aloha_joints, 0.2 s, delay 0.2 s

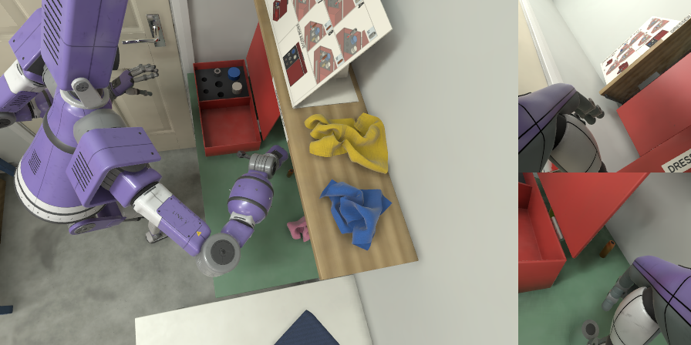R joints 77 76 -65 114 60 -47 27, 491 -293 77, 0 0 -100, 95 30 0, 24, tips 15 20 124, 15 74 126, 6 44 74, -10 40 66. L joints -34 13 9 129 -5 38 19, 285 200 101, 90 -22 -38, -36 9 -93, 96, tips 15 12 123, 21 -106 124, 4 -106 125, -13 -107 122. Torso joints 419. Base. Camera 122 -566 1113, 28 24 -93, 82 -56 11
[-0.587, 0.218, 0.154, 2.247, -0.093, 0.666, 0.335, 1.00, 0.015, 0.012, 0.123, 0.021, -0.106, 0.124, 0.004, -0.106, 0.125, -0.013, -0.107, 0.122, 1.349, 1.323, -1.141, 1.991, 1.044, -0.817, 0.475, 0.25, 0.015, 0.020, 0.124, 0.015, 0.074, 0.126, 0.006, 0.044, 0.074, -0.010, 0.040, 0.066, 0.419, 0.000, 0.000, 0.000]

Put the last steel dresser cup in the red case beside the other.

[-0.587, 0.218, 0.155, 2.249, -0.093, 0.665, 0.335, 1.00, 0.015, 0.012, 0.123, 0.021, -0.106, 0.124, 0.004, -0.106, 0.125, -0.013, -0.107, 0.122, 1.344, 1.320, -1.142, 1.988, 1.033, -0.812, 0.480, 0.27, 0.015, 0.017, 0.124, 0.015, 0.076, 0.126, 0.006, 0.044, 0.074, -0.010, 0.040, 0.066, 0.419, 0.000, 0.000, 0.000]
